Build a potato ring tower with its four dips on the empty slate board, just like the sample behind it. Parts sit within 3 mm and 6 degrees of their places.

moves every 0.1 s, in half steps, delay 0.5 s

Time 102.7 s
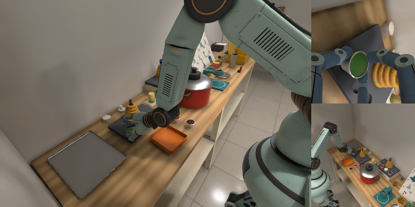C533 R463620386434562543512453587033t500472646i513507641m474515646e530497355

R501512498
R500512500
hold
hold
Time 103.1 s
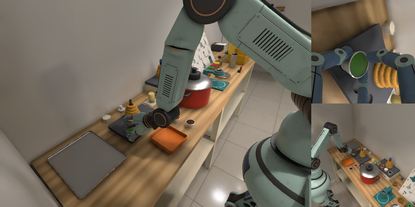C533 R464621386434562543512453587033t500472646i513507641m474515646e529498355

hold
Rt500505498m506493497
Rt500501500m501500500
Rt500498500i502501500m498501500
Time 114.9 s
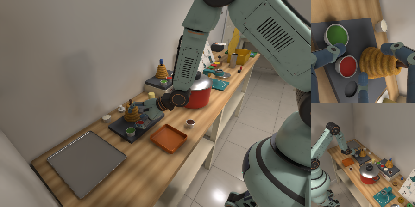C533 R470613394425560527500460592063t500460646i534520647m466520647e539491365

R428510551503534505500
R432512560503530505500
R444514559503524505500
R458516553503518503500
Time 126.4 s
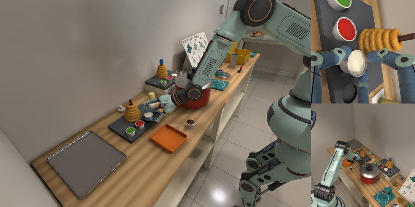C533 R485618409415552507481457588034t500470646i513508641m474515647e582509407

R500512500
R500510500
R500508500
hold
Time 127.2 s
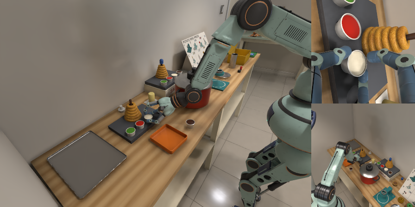C533 R484622410415552507481457588034t500470646i513508641m474515647e580512408

Rt500496500i503502500m497501500
Rt500495500i505503501m496502500
Rt500492500i513507503m494503499
Rt500496500i514508504m496502500
Ri512507504
Ri507504502
Ri504502501
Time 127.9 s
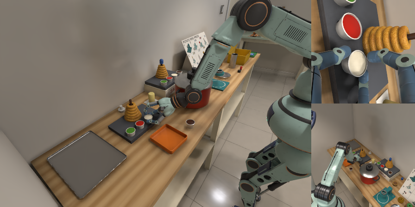C533 R484622410415552507481457588039t500468646i515509641m472517647e580513408

hold
hold
R517484498
R534468497t500497500i504502500m498501499
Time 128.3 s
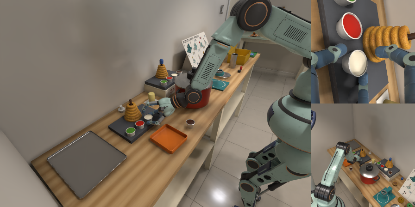C533 R484622410415552507481457588056t500463646i529517646m467519647e580513408

R554466492500502500500
R570478488499502498500m498501500
R585486484499504496500
R598492481500506494500
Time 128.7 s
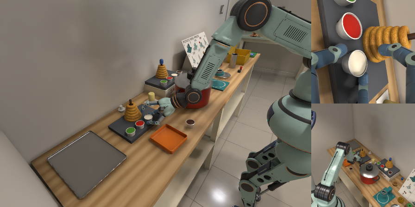C533 R486621410415552507481457588058t500463646i531518646m467519647e581511407

R608496478500508494500
R610498478500508494500
R610498478502508494500
R605498479501508496500
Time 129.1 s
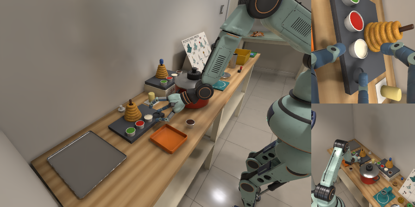C533 R500615407416553508482458589064t500460646i535520646m465520647e586501406

R596500483499506496500
R578504486
R553514490501502498500
R529522493
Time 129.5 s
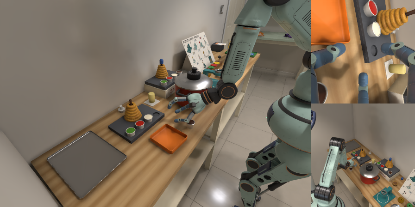C533 R521614403418556512485459590064t500460646i535520646m465520647e591495402

R511516497
hold
hold
hold
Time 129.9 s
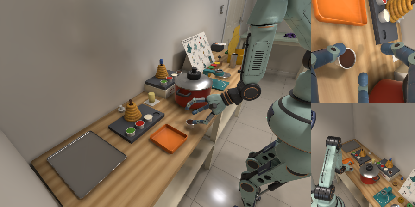C533 R541615400420558514487459590064t500460646i535520646m465520647e594491396

R489512501
R479522502
R476526504
R476524504
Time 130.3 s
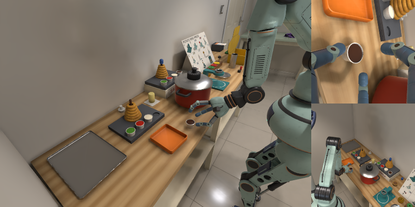C533 R543617399420558515487459590064t500460646i535520646m465520647e592493395

R481520503
R487514503
R493508502
R498502501
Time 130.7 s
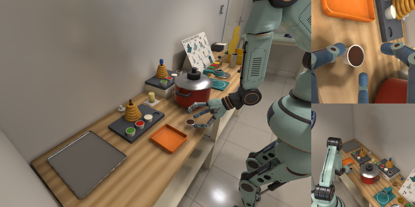C533 R539621400420558515487459590064t500460646i535520646m465520647e589497396

hold
Rt500506500i495498500m505497500
Rt500512500i490495500m511494500
Rt500512500i490494500m511494500
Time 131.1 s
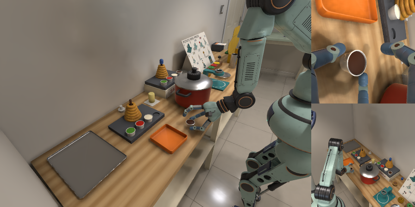C533 R536624400420558515487459590064t500460646i535520646m465520647e587500396

Rt500511500i490494500m510494500
Rt500501500i500499500m502498499
Rt500504498i497498499m506494497
Rt500508496i493496496m511491494
Rt500511495i489494495m513490493
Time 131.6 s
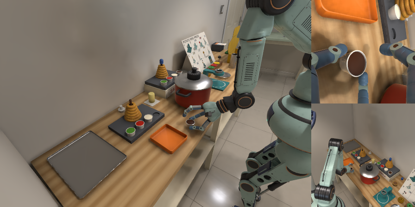C533 R536624400420558515487459590050t500468646i529517646m471517647e587500396

Rt500511496m512490494
Rt500512496i494497498m511488495
Ri498499500m509486496
hold
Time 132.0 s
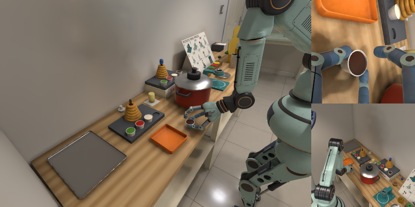C533 R536624400420558515487459590043t500470647i524514646m474516647e587500396

hold
R495480503
R486462506m510485495
R466462518
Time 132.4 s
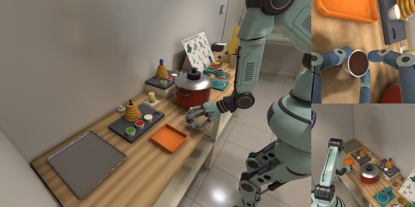C533 R536624400420558515487459590033t500472646i514508641m478518645e587500396

R444472530
R423482539m509484495
R409490545
R408494547
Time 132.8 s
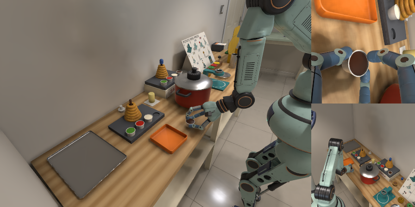C533 R535621401420558515487459590033t500472646i514508642m477518646e590496397

R414494543
R423494539
R435496534
R449502527
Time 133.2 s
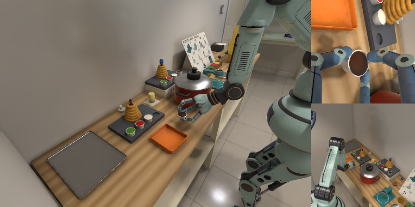C533 R524616406420558515487459590033t500472646i514508642m477517646e591494402

R459504520
R471506515
R481508509
R491508504
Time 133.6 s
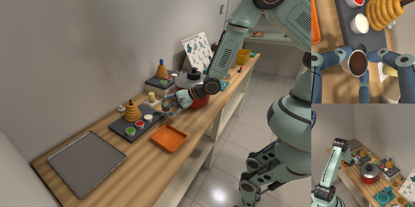C533 R505615416420558515487459590033t500471646i514508642m476517647e589498409

R496508501m510484494
hold
hold
hold
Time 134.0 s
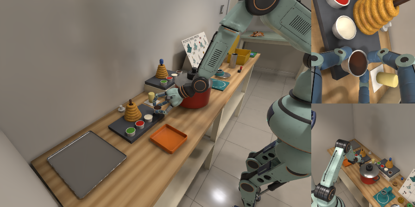C533 R495617421420558515487459590033t500471646i514508642m476517647e586502412

R500500500
R498504499
R498508501
R498508501
